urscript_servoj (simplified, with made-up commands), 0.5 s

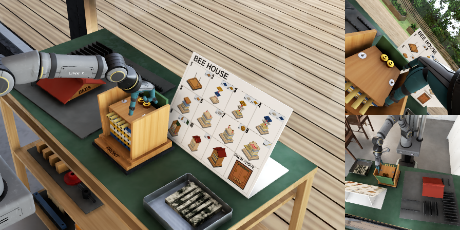R joints 34 19 18 88 10 39 -25, 563 -126 195, 0 0 -100, 100 2 0, 59, tips 13 -10 103, 13 86 105, 6 37 62. Torso joints 496. Base. Camera -181 -1167 1131, 51 61 -60, 78 -63 1
servoj([0.6006, 0.3287, 0.3187, 1.5330, 0.1691, 0.6891, -0.4431])
rq_move(67)
set_thumb([0.013, -0.010, 0.103])
set_index([0.013, 0.086, 0.105])
set_middle([0.006, 0.037, 0.062])
set_torso([0.496])
set_base([0.000, 0.000, 0.0000])

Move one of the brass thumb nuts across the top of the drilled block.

servoj([0.6286, 0.3787, 0.3682, 1.4706, 0.2126, 0.7407, -0.5811])
rq_move(139)
set_thumb([0.013, 0.007, 0.104])
set_index([0.013, 0.069, 0.105])
set_middle([0.006, 0.037, 0.061])
